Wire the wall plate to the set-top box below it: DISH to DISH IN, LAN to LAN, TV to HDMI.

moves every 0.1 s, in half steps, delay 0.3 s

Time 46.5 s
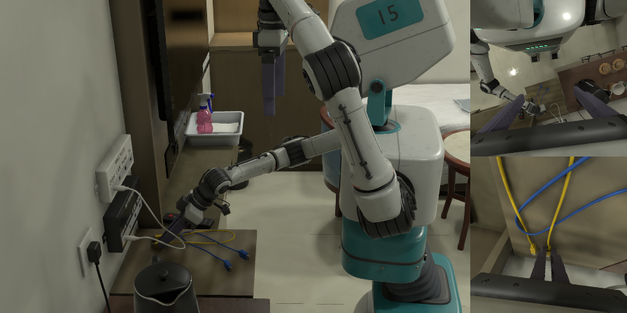C525 R441727582434575496506500400012e546676630 L524605539500600500478500403128e544567473

R510452488439504498500
R510462488433504499500
R509464489431506500500
R507468491433506499500e543526516
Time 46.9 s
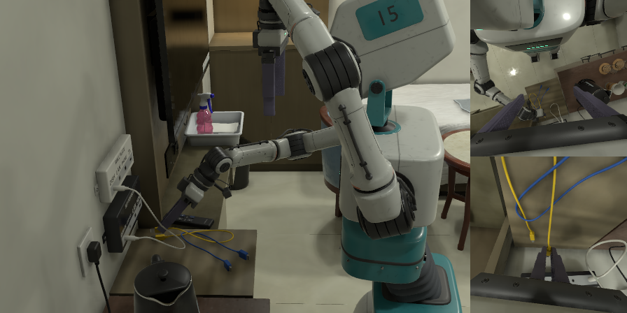C525 R443713580434573484505482402012e548673636 L524605539500600500478500403128e544567473

R507472489434504501500e539532507
R503476490434504501500
R499480490434506501500
R494482489432506504500
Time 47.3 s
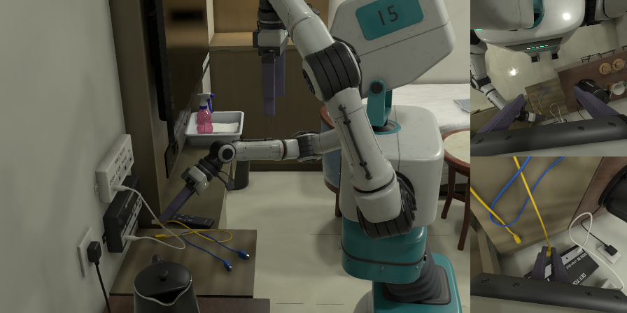C525 R445705578434558453501437422012e558679641 L524605539500600500478500403128e544567473

R491486491434506503500
R483490494444504504500
R475490493458504504500
R471494494476502501500
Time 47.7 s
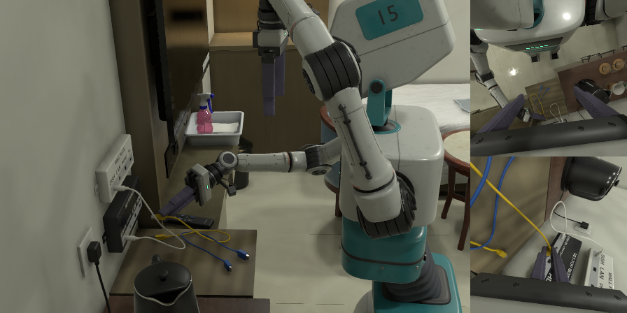C525 R445699576431524432499405468012e565690637 L524605539500600500478500403128e544567473

R473496498
R484498500
hold
R500500500
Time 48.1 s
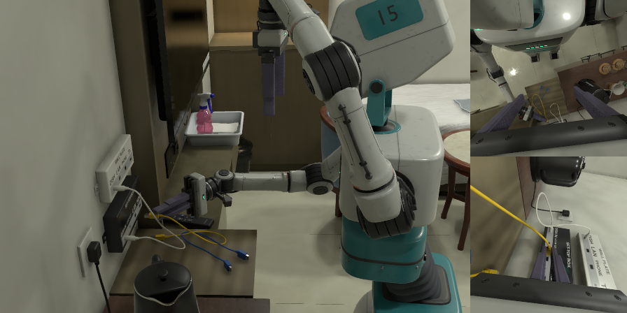C525 R441697575429501429500400499012e563698624 L524605539500600500478500403128e544567473

hold
R498500500
R490500501
R480500503
R478500503500502500500
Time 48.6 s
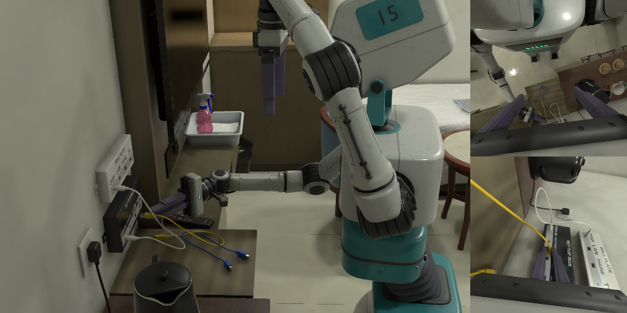C525 R438697575429500429500400500012e561697623 L524605539500600500478500403128e544567473

R482500501
R484500502
R484500502
hold
